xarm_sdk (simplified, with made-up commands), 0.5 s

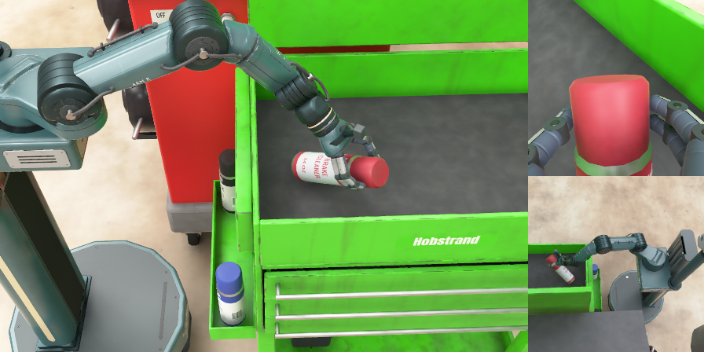R 708 -76 955, 63 -35 -70, -60 -79 -15, 60, tips 0 -41 122, 10 33 123, -10 33 124. Camera 487 -829 1856, 1 64 -77, 100 -3 -1
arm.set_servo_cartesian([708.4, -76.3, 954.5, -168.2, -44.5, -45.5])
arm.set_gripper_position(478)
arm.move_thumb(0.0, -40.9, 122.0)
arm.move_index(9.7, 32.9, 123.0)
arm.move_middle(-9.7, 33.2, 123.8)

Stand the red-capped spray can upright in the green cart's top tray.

arm.set_servo_cartesian([662.2, -34.1, 1006.2, -171.9, -47.3, -40.3])
arm.set_gripper_position(354)
arm.move_thumb(0.0, -29.6, 122.2)
arm.move_index(9.7, 22.0, 122.0)
arm.move_middle(-9.7, 22.5, 122.1)
